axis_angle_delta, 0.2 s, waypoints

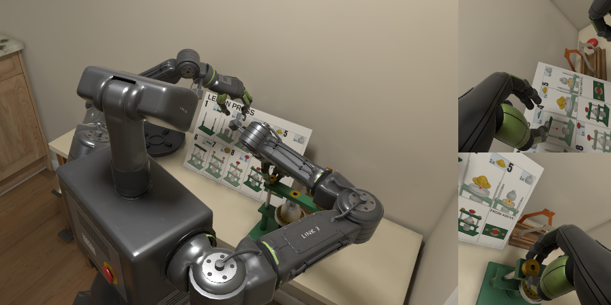R 469 20 238, 1 0 -100, 100 -8 1, 19, tips 10 30 124, 24 63 125, 6 64 125, -10 43 56, -22 42 51. L 522 240 333, 31 1 -95, -73 64 -23, 34, tips 14 -22 124, 24 -71 125, 6 -71 125, -10 -40 66, -21 -39 60. Base. Camera -222 -473 977, 56 55 -62, 73 -68 7

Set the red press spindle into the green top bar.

right position: 0.1 -0.2 0.1; rotation: -0.52 0.29 -0.80 0.6; gripper: 0.4; thumb: 1.1 3.8 -1.8; index: -0.4 -1.7 -0.7; middle: -0.1 -1.7 -0.8; ring: 0.0 0.0 0.0; little: 0.1 -0.1 0.0
left position: 0.0 -0.1 0.0; gripper: 3.4; thumb: 0.0 0.1 0.0; index: 0.0 -0.1 0.0; middle: 0.0 0.0 0.0; ring: 0.0 0.0 0.0; little: 0.0 0.0 0.0
base: 0.0 0.0 0.0
